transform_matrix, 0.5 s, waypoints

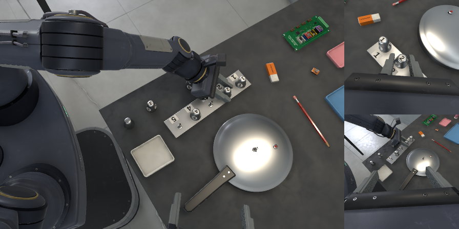R 403 -316 294, 40 65 -65, 84 -54 -3, 110. L 616 -47 28, 59 -41 -70, -57 -82 0, 31. Camera 325 -312 874, 13 29 -95, 92 -39 1
right matrix: 0.370 0.840 0.397 0.403 0.531 -0.541 0.652 -0.316 0.763 -0.031 -0.646 0.294; gripper: 0.110
left matrix: 0.572 -0.574 0.585 0.616 -0.402 -0.819 -0.410 -0.047 0.715 -0.001 -0.700 0.028; gripper: 0.031

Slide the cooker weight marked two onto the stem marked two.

right matrix: 0.370 0.840 0.397 0.403 0.531 -0.542 0.652 -0.316 0.762 -0.030 -0.646 0.295
left matrix: 0.574 -0.574 0.584 0.616 -0.405 -0.819 -0.407 -0.047 0.712 -0.003 -0.702 0.032; gripper: 0.043
